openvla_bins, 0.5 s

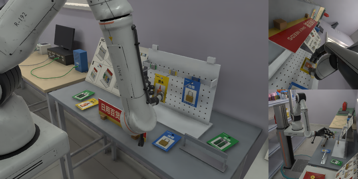R 87 12 856, 68 -17 71, -72 -34 60, 26, tips 21 43 176, 33 88 177, 9 93 178, -14 61 80, -32 59 73. Base. Camera 542, 1 -90 -43

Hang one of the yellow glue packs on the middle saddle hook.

147 123 148 140 133 118 22 128 128 128 128 128 128 128 128 128 128 128 128 128 128 128 128 128 128
